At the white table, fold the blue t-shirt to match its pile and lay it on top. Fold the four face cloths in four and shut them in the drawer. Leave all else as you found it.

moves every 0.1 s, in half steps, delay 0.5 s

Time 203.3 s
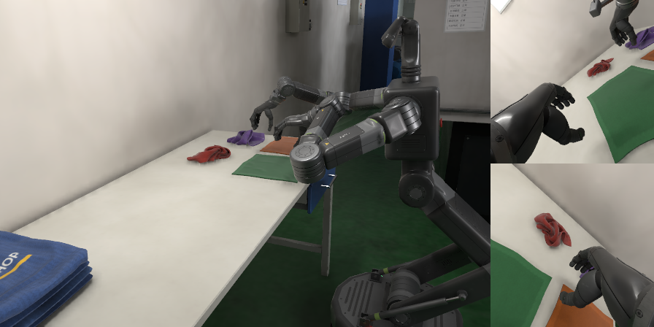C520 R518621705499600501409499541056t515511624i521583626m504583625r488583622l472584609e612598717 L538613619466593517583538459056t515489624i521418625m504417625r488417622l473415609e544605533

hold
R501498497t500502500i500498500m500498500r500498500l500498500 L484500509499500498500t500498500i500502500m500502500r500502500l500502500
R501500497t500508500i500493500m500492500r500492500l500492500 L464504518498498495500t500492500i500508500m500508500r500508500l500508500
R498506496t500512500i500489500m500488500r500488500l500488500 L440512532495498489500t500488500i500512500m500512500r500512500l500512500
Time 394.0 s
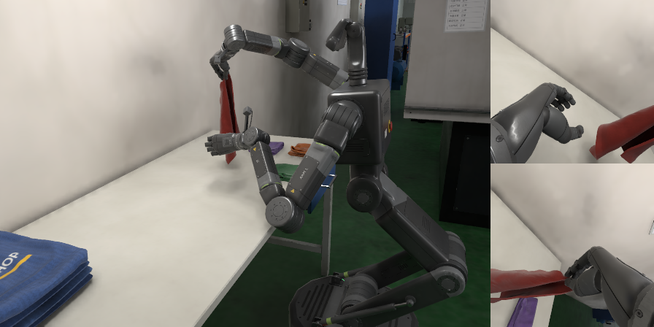C520 R477557670521583551419486556000t516539624i522551626m505550625r487547621l473549610e551536675 L473612623483534592598500518046t515484624i521423625m504422625r487422622l472420609e526641522

hold
hold
R503498501502492499500
R504498500502484499500
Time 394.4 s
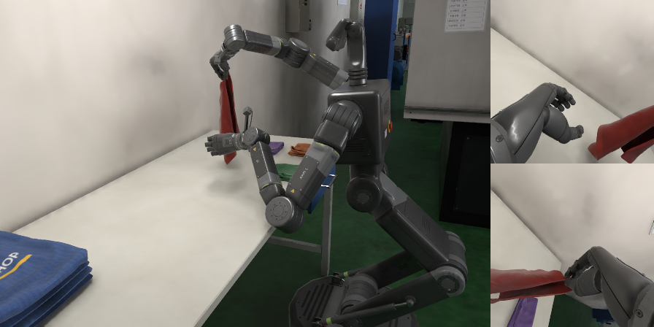C520 R477557670521583551419486556000t516539624i522551626m505550625r487547621l473549610e551536675 L473612623483534592598500518046t515484624i521423625m504422625r487422622l472420609e526641522

R507498501500476500500
R507496501500468500500
R507498501499464498500
R507498501499464498500
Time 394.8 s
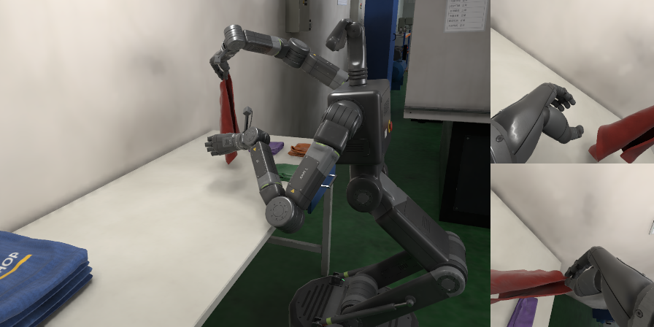C520 R477557670521583551418486556000t516539624i522551626m505550625r487547621l473549610e551536675 L473612623483534592598500518046t515484624i521423625m504422625r487422622l472420609e526641522

R507498501499466498500
R507498501502466499500
R506498499502464499500e526502541
R507498501499464498500
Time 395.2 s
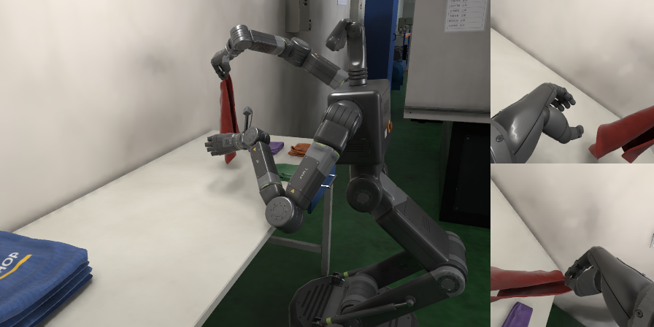C520 R478557670511583555409486540000t516539624i522551626m505550625r487547621l473549610e554536681 L473612623483534592598500518046t515484624i521423625m504422625r487422622l472420609e526641522

R507496501499464498500
R508498503499464498500
R507498501502464499500
R507498501502464499500
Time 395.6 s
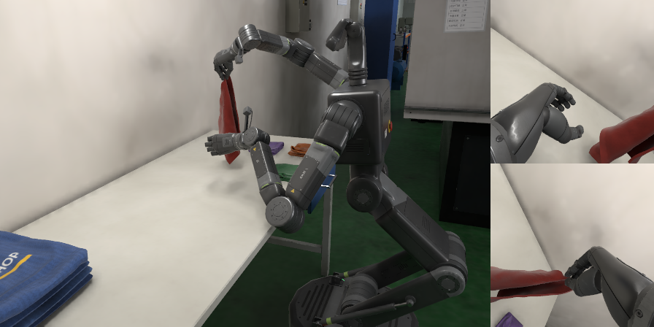C520 R478557670498582557402487516000t516539624i522551626m505550625r487547621l473549610e558537690 L473612623483534592598500518046t515484624i521423625m504422625r487422622l472420609e526641522

R507498501502464499500
R507498501500464500500
R506498504500466500500
R506498504500466500500
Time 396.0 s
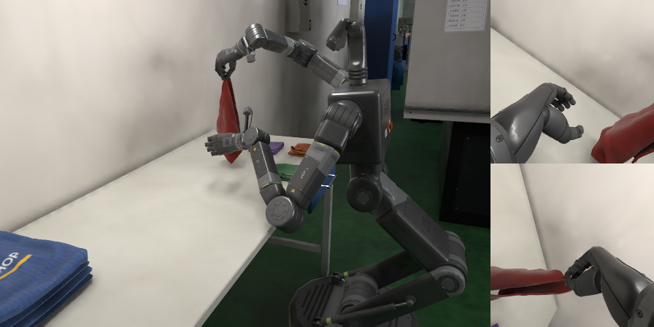C520 R478557670483582555402488487000t516539624i522551626m505550625r487547621l473549610e564540700 L473612623483534592598500518046t515484624i521423625m504422625r487422622l472420609e526641522

R505498502502464499500e519518526
R507496501502464499500
R507496501502464499500
R505498502500464500500
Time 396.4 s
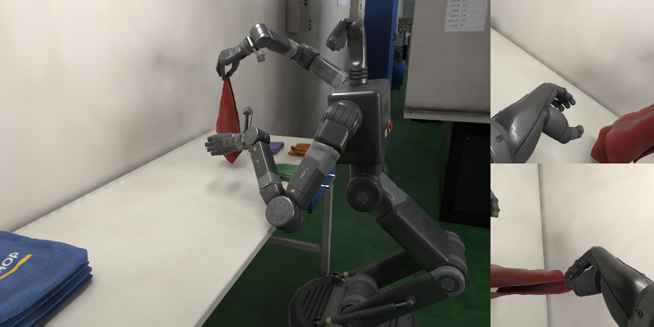C520 R479557670472582550407489465000t516539624i522552626m505550625r487547621l473549610e567543706 L473612623483534592598500518046t515484624i521423625m504422625r487422622l472420609e526641522

R503498503500464500500
R504500505502464499500
R505498502503466501500
R505498502503466501500
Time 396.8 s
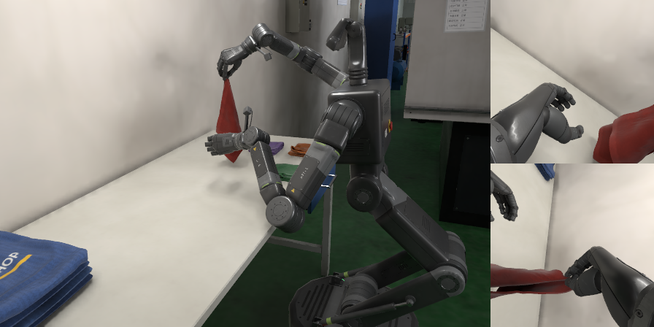C520 R479557670460581543418490443000t516539624i522552626m505550625r487547621l473549610e571547711 L473612623483534592598500518046t515484624i521423625m504422625r487422622l472420609e526641522

R505498502500470500500
R504498500500478500500
hold
hold
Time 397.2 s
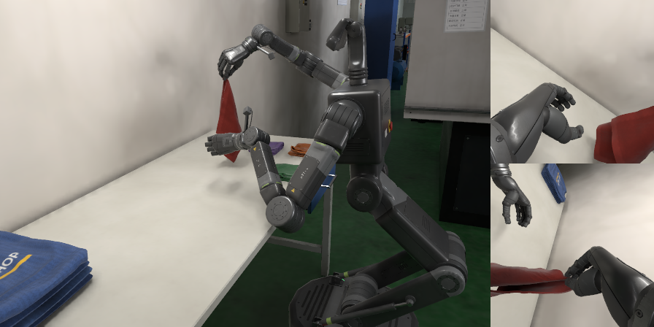C520 R479557670451581532435491424000t516539624i522552626m505550625r487547621l473549610e572552715 L473612623483534592598500518046t515484624i521423625m504422625r487422622l472420609e526641522

hold
hold
hold
hold
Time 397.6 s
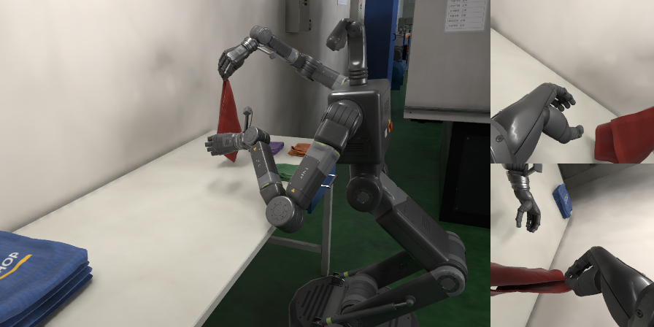C520 R479557670445580523451491413000t516539624i522552626m505550625r487547621l473549610e572556716 L473612623483534592598500518046t515484624i521423625m504422625r487422622l472420609e526641522

hold
hold
R503496501500498500500
hold
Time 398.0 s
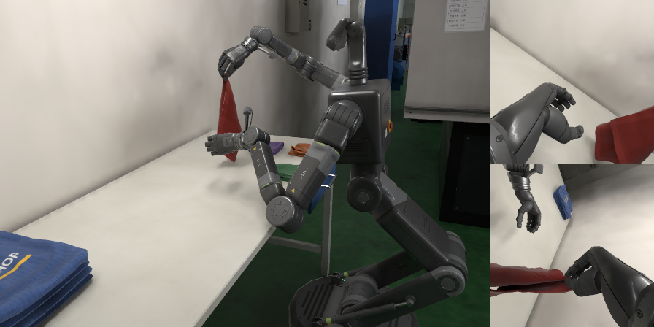C520 R479557670445581523451491414000t516539624i522552626m505550625r487547621l473549610e572556716 L473612623483534592598500518046t515484624i521423625m504422625r487422622l472420609e526641522

hold
hold
hold
hold
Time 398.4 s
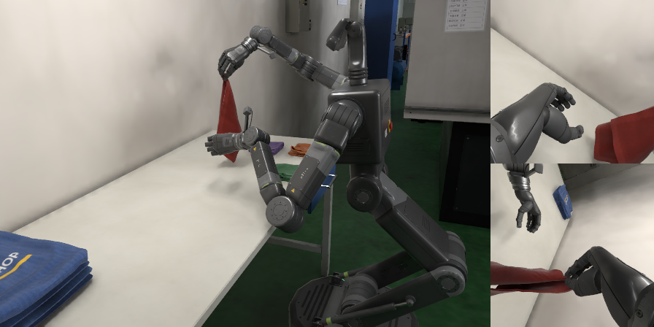C520 R479557670445581523451491414000t516539624i522552626m505550625r487547621l473549610e572556716 L473612623483534592598500518046t515484624i521423625m504422625r487422622l472420609e526641522

R503500497
hold
hold
hold
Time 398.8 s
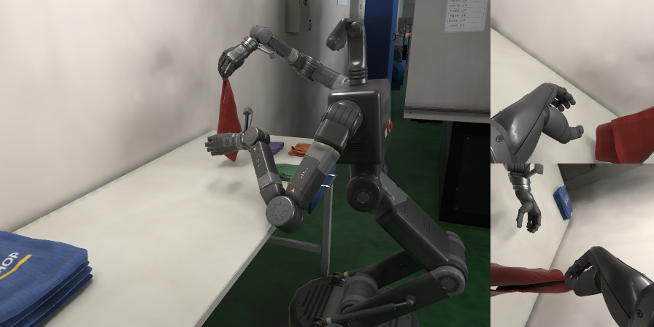C520 R479557670445581523451491413000t516539624i522552626m505550625r487547621l473549610e572556716 L473612623483534592598500518046t515484624i521423625m504422625r487422622l472420609e526641522

hold
hold
hold
hold
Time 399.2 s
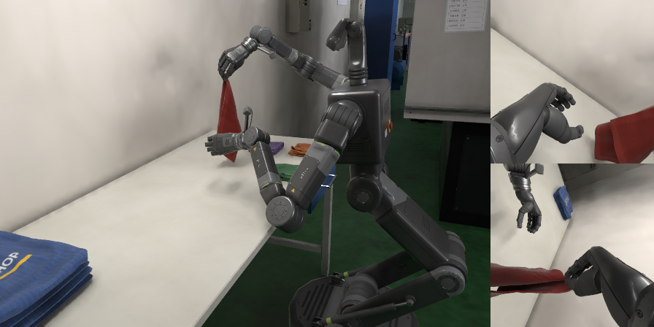C520 R479557670445581523451491413000t516539624i522552626m505550625r487547621l473549610e572556716 L473612623483534592598500518046t515484624i521423625m504422625r487422622l472420609e526641522

hold
hold
hold
hold
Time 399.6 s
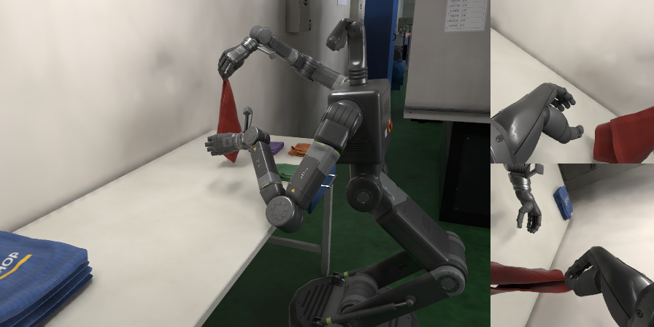C520 R479557670445581523451491413000t516539624i522552626m505550625r487547621l473549610e572556716 L473612623483534592598500518046t515484624i521423625m504422625r487422622l472420609e526641522

hold
hold
hold
hold
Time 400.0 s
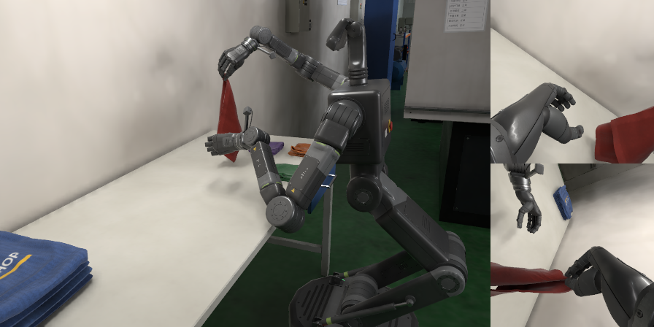C520 R479557670445581523451491413000t516539624i522552626m505550625r487547621l473549610e572556716 L473612623483534592598500518046t515484624i521423625m504422625r487422622l472420609e526641522

hold
hold
hold
hold
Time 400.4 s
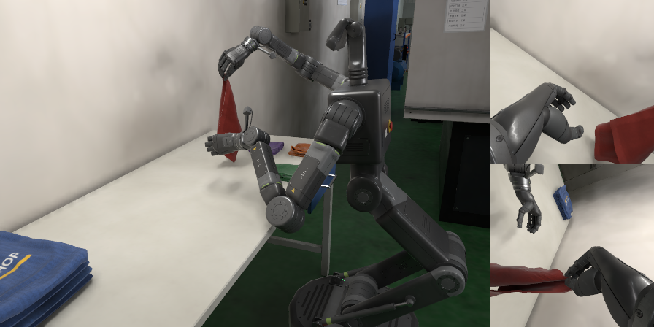C520 R479557670445581523451491413000t516539624i522552626m505550625r487547621l473549610e572556716 L473612623483534592598500518046t515484624i521423625m504422625r487422622l472420609e526641522

hold
hold
hold
hold
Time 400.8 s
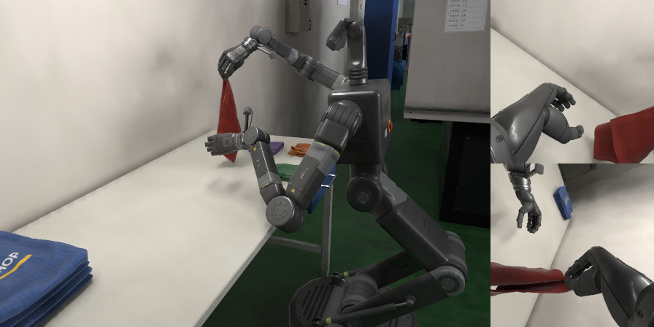C520 R479557670445581523451491413000t516539624i522552626m505550625r487547621l473549610e572556716 L473612623483534592598500518046t515484624i521423625m504422625r487422622l472420609e526641522

hold
hold
hold
hold
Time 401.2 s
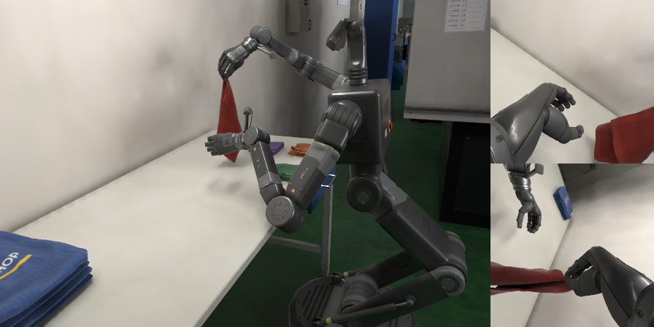C520 R479557670445581523451491413000t516539624i522552626m505550625r487547621l473549610e572556716 L473612623483534592598500518046t515484624i521423625m504422625r487422622l472420609e526641522

hold
hold
hold
hold
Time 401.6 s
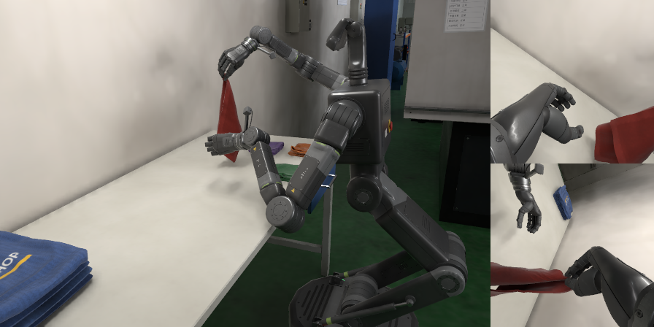C520 R479557670445581523451491413000t516539624i522552626m505550625r487547621l473549610e572556716 L473612623483534592598500518046t515484624i521423625m504422625r487422622l472420609e526641522

hold
hold
hold
hold
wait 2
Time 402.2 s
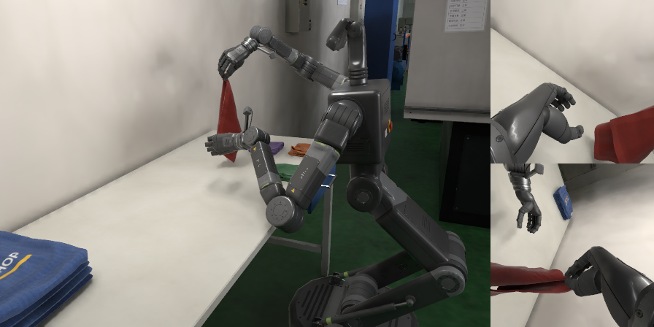C520 R479557670445581523451491413000t516539624i522552626m505550625r487547621l473549610e572556716 L473612623483534592598500518046t515484624i521423625m504422625r487422622l472420609e526641522

hold
hold
hold
R504498500500496504500
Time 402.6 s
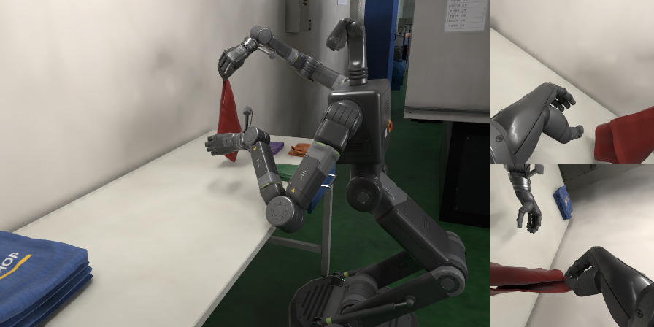C520 R479557670445581523451491413000t516539624i522552626m505550625r487547621l473549610e572556716 L473612623483534592598500518046t515484624i521423625m504422625r487422622l472420609e526641522

R509498500498490510500e513510514
R514498502496484515500
R517498503492478517500
R517498503491476519500
R515498504491476519500
R514498502491478518500
R514498502489478518500
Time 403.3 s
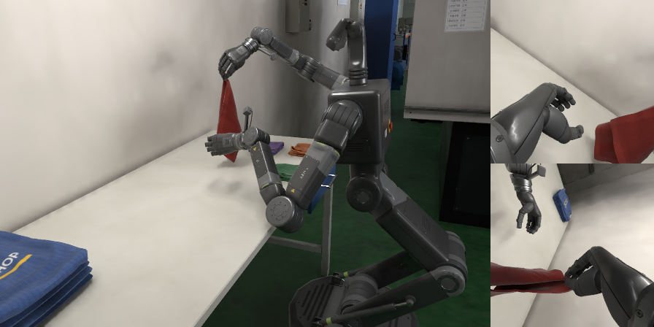C520 R480557670439577518457487411000t516539624i522552626m505550625r487547621l473549610e575559719 L473612623483534592598500518046t515484624i521423625m504422625r487422622l472420609e526641522

R514498502487478519500
R514498502486478517500
R514498502487480515500
R513498500487480515500
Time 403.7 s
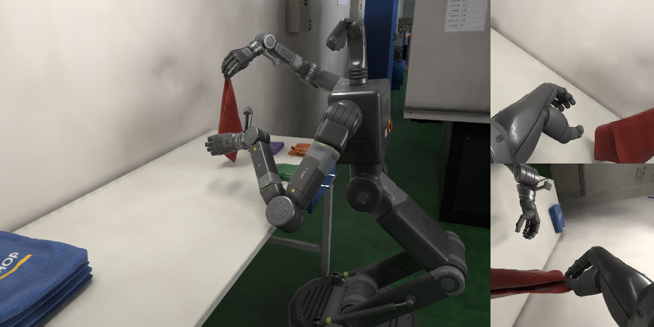C520 R482556670429570505473478406000t516539624i522552626m505550625r487547621l473549610e578565722 L473612623483534592598500518046t515484624i521423625m504422625r487422622l472420609e526641522

R513498500484480514500
R512498501484480514500
R509498500487484510500
R508498498490488507500e499520498
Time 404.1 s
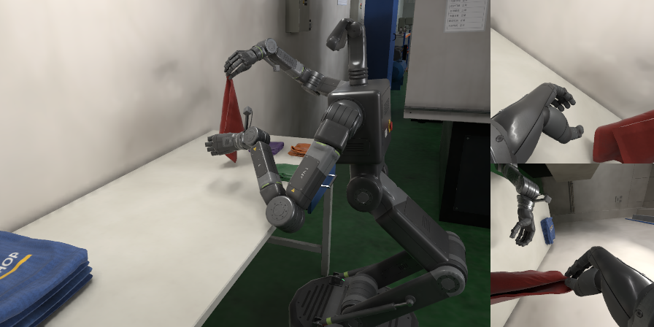C520 R485556670421561487490467406000t516539624i522552626m505550625r487547621l473549610e581575725 L473612623483534592598500518046t515484624i521423625m504422625r487422622l472420609e526641522

hold
hold
R502498499
R502498499
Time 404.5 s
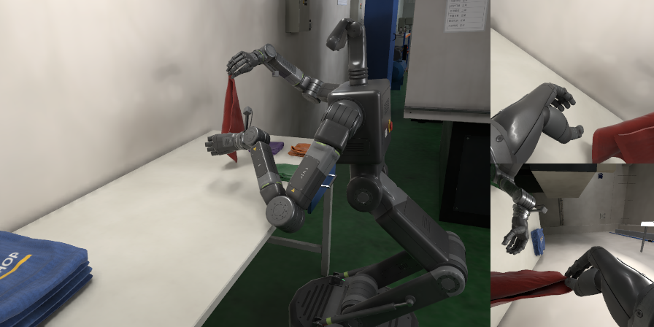C520 R487556670419550470507458410000t516539624i522552626m505551625r487547621l473549610e581584725 L473612623483534592598500518046t515484624i521423625m504422625r487422622l472420609e526641522

hold
hold
hold
hold
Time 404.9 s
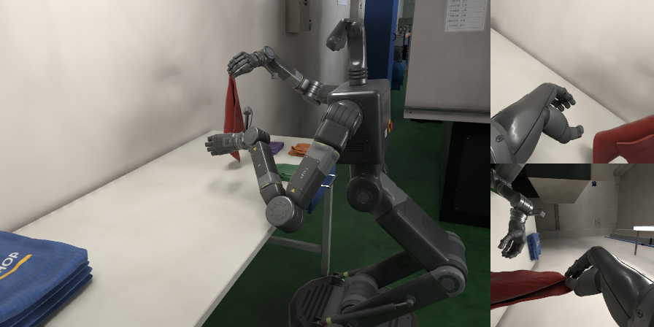C520 R487556669419548466511455411000t516539624i522552626m505551625r487547621l473549610e581586725 L473612623483534592598500518046t515484624i521423625m504422625r487422622l472420609e526641522

hold
hold
hold
R501498497
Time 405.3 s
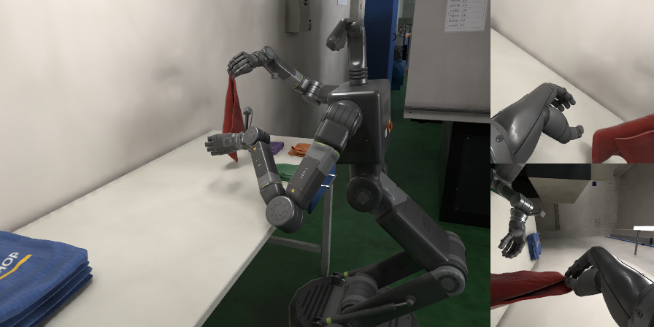C520 R487556670419548466511455411000t516539624i522552626m505551625r487547621l473549610e581586725 L473612623483534592598500518046t515484624i521423625m504422625r487422622l472420609e526641522

hold
hold
hold
R504496498
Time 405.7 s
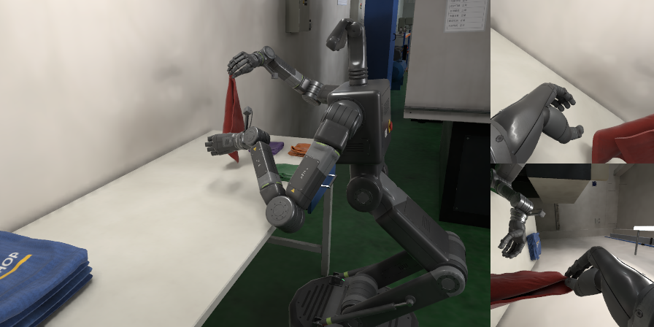C520 R487556670419548466511455411000t516539624i522552626m505551625r487547621l473549610e581586725 L473612623483534592598500518046t515484624i521423625m504422625r487422622l472420609e526641522

hold
hold
hold
hold
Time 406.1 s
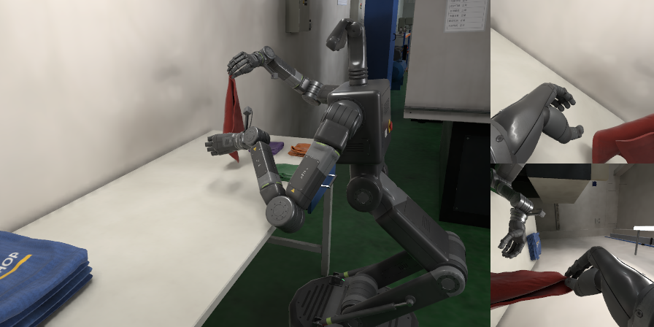C520 R487556669419548466511455411000t516539624i522552626m505551625r487547621l473549610e581586725 L473612623483534592598500518046t515484624i521423625m504422625r487422622l472420609e526641522

hold
hold
hold
hold
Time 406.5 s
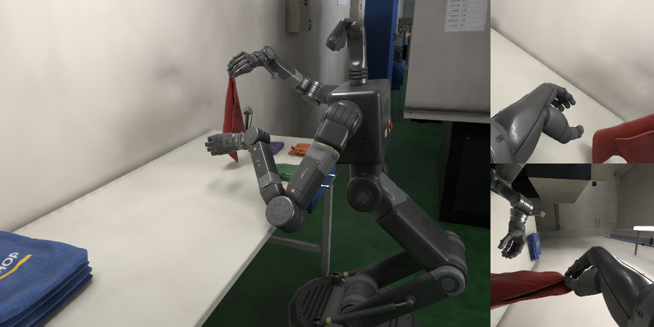C520 R487555669419548466511455411000t516539624i522552626m505551625r487547621l473549610e581586725 L473612623483534592598500518046t515484624i521423625m504422625r487422622l472420609e526641522

hold
hold
hold
hold
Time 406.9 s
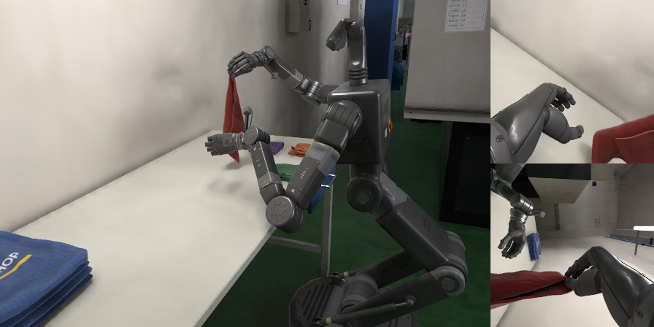C520 R487556669419548466511455411000t516539624i522552626m505551625r487547621l473549610e581586725 L473612623483534592598500518046t515484624i521423625m504422625r487422622l472420609e526641522

hold
hold
hold
hold
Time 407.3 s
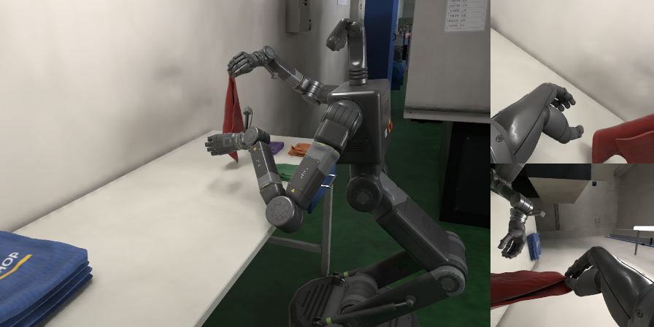C520 R487556669419548466511455411000t516539624i522552626m505551625r487547621l473549610e581586725 L473612623483534592598500518046t515484624i521423625m504422625r487422622l472420609e526641522

hold
hold
hold
hold
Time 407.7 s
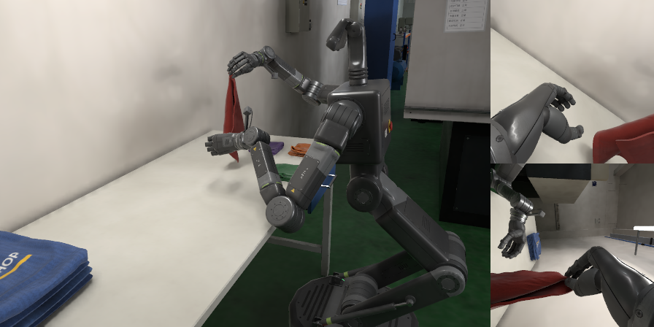C520 R487556669419548466511455411000t516539624i522552626m505551625r487547621l473549610e581586725 L473612623483534592598500518046t515484624i521423625m504422625r487422622l472420609e526641522

hold
hold
hold
hold
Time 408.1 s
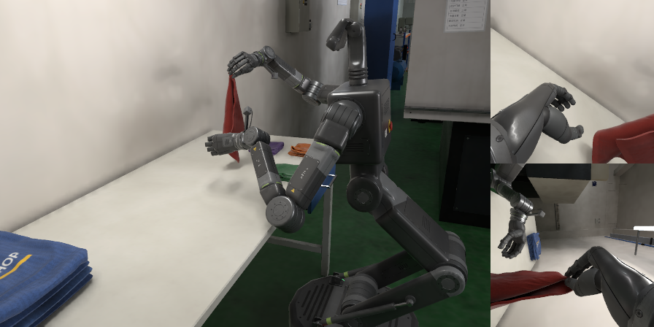C520 R487556669419548466511455411000t516539624i522552626m505551625r487547621l473549610e581586725 L473612623483534592598500518046t515484624i521423625m504422625r487422622l472420609e526641522

hold
hold
hold
hold
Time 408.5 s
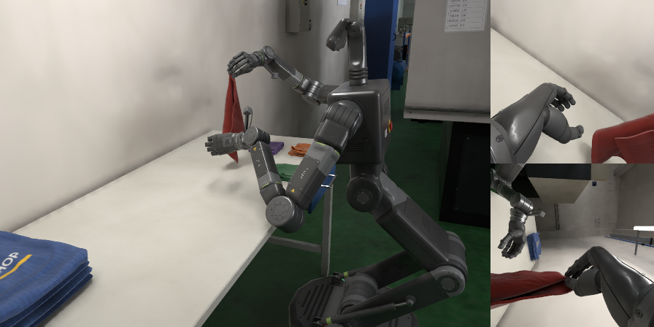C520 R487556669419548466511455411000t516539624i522552626m505551625r487547621l473549610e581586725 L473612623483534592598500518046t515484624i521423625m504422625r487422622l472420609e526641522

hold
hold
hold
L500492504500506500500t500494500i500504500m500505500r500506500l500504500
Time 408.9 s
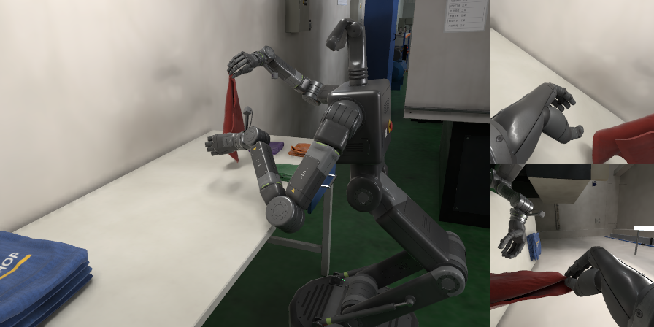C520 R487556669419548466511455411000t516539624i522552626m505551625r487547621l473549610e581586725 L473612623483534592598500518046t515484624i521423625m504422625r487422622l472420609e526641522

L497488508500512500500
L497482512500522500500i500504500m500505500r500506500l500504500
L497478517500528500500t500501500i500501500m500501500l500504500
L497476521500530500500t501491498i500505499m500502499
L498478523500530500500t500499500i500501500m500502500
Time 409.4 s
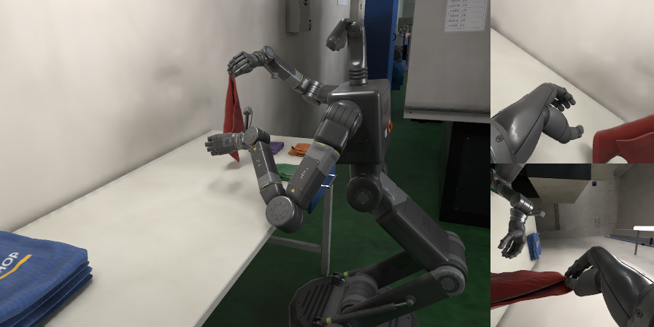C520 R487556669419548466511455411000t516539624i522552626m505551625r487547621l473549610e581586725 L473612623483534592598500518046t515483624i521423625m504423625r487422622l472421609e526641522

R502498499 L500480524500530500500t500492499i500503500m500502500
L503482525500532500500t501481495i500510498m500506499
L505486524500532500500t500498500i500501500m500501500e469458495
L506490526501530502500t500508502m500499501e471462500
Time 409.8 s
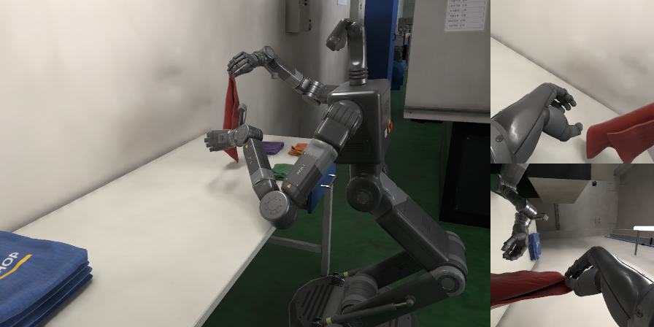C520 R487556669419548466511455411000t516539624i522552626m505551625r487547621l473549610e581586725 L473608627498534594600500502036t515479624i521427625m504428625r487429622l472426609e521636519

L508494527501530502500e473470508
L511498528500530500500
L512498530500530500500
L513496532500530500500
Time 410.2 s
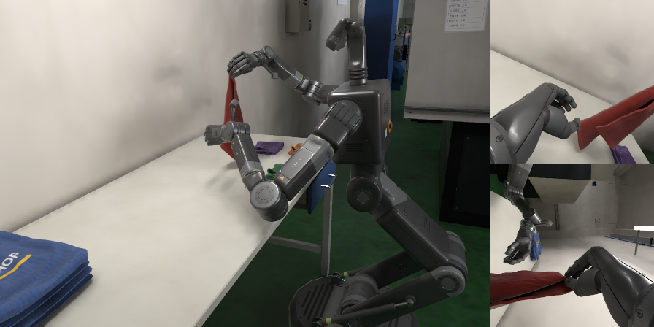C520 R487556669419548466511455411000t516539624i522552626m505551625r487547621l473549610e581586725 L474605633521535591597500477014t516463621i521435624m504433624r487429622l472427609e512626518

L514496535500530500500
L515498533500530500500
L516498530500526500500
L512498521500518500500
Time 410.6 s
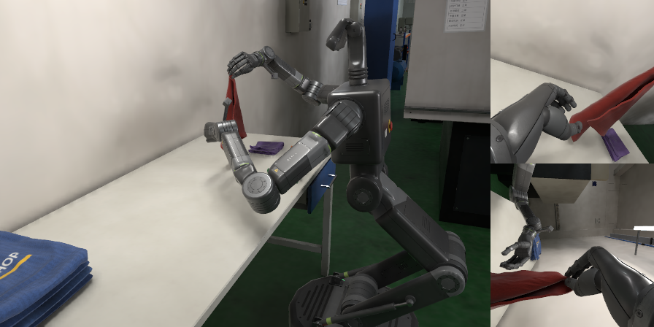C520 R487556669419548466511455411000t516539624i522552626m505551625r487547621l473549610e581586725 L475605638538535586592500460031t515476625i521431625m504430626r487429622l472427609e508622519

L508496512
hold
L502498499500500500500
hold
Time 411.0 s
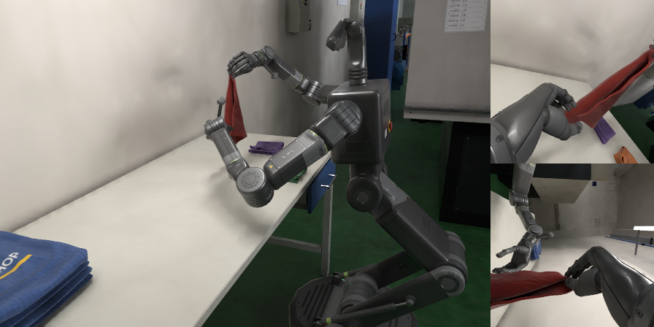C520 R487556669419548466511455411000t516539624i522552626m505551625r487547621l473549610e581586725 L478605644555534576581500441031t515476625i521430625m504430626r487429622l472427609e504621527

hold
hold
hold
L503498497
L502498495
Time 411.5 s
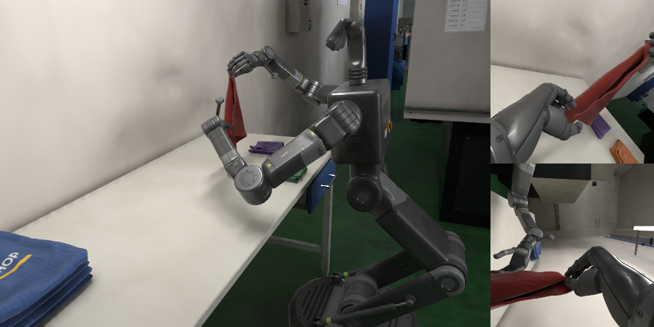C520 R487556669419548466511455411000t516539624i522552626m505551625r487547621l473549610e581586725 L480604646560534573577500437031t515476625i521430625m504430626r487429622l472427609e503621532

hold
hold
hold
hold
L504502509
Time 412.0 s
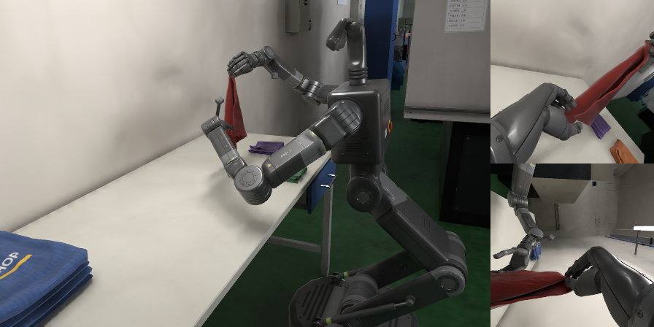C520 R487556669419548466511455411000t516539624i522552626m505551625r487547621l473549610e581586725 L480604646560534573577500437031t515476625i521430625m504430626r487429622l472427609e503621532

L508508516
L511514524
L514516525
L516514526
L520514524
L522510523
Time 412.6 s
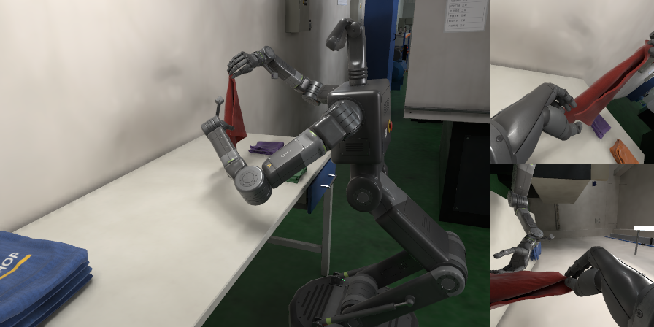C520 R487556669419548466511455411000t516539624i522552626m505551625r487547621l473549610e581586725 L480605647560534573577500437031t515476625i521430625m504430626r487429622l472427609e503621533

L524510522
L524508518
L521506512
L512502508
